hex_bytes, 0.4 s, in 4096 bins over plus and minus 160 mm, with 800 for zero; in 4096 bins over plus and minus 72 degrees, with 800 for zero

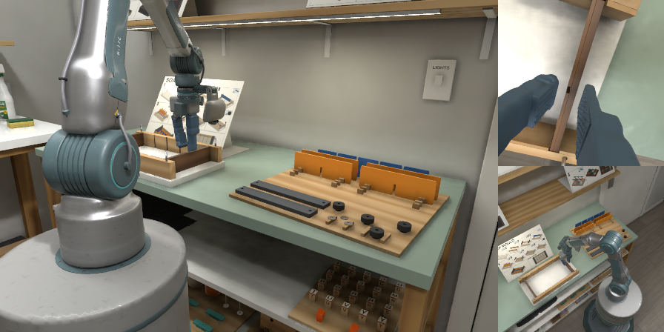R -173 268 1032, 1 100 0, 81 -1 -58, 26. Base. Camera 359, 0 30 95, 100 -1 0

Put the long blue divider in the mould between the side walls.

99EADA6AD7FC7F5956BDE800800800
